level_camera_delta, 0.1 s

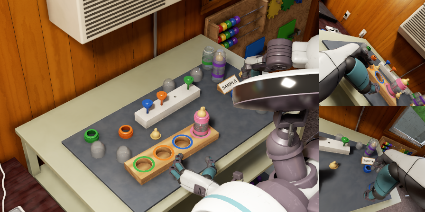R 342 1121 1398, 0 100 0, -20 0 98, 77, tips 21 9 153, 30 107 155, 6 107 154. L 122 1177 1092, 3 23 97, 100 0 -3, 69, tips 21 -13 153, 30 -102 155, 6 -102 155. Base. Camera 1269, 1 66 76, 100 -1 0

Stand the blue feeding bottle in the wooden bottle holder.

R539507524500491500501t500500500i500500500m500500500 L500500500500500500501t500500500i500500500m500500500 B500500500
